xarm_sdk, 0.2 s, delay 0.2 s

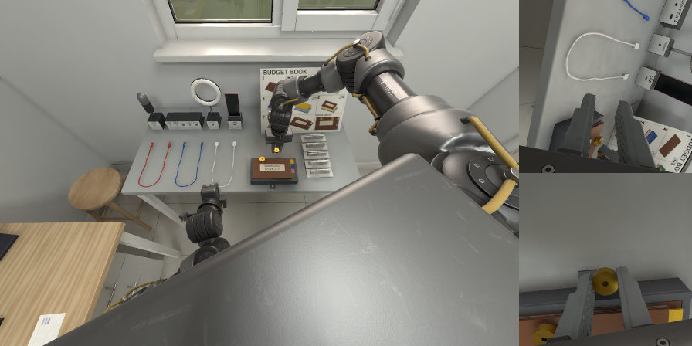R 537 -341 55, 0 0 -100, -34 -94 0, 23. L 438 -24 130, 76 -31 -58, 55 -19 82, 21. Base. Camera 110 -31 729, 45 -23 -86, -46 -89 0
right.set_servo_cartesian([536.8, -340.6, 55.1, 180.0, -0.3, -19.9])
right.set_gripper_position(179)
left.set_servo_cartesian([438.4, -24.1, 129.7, 125.4, 1.4, 68.7])
left.set_gripper_position(165)
base.move(0.0, 0.0, 0.0)

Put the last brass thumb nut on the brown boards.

right.set_servo_cartesian([511.7, -337.6, 81.8, 180.2, 0.1, 31.3])
right.set_gripper_position(2)
left.set_servo_cartesian([438.5, -23.9, 129.7, 125.4, 1.4, 68.7])
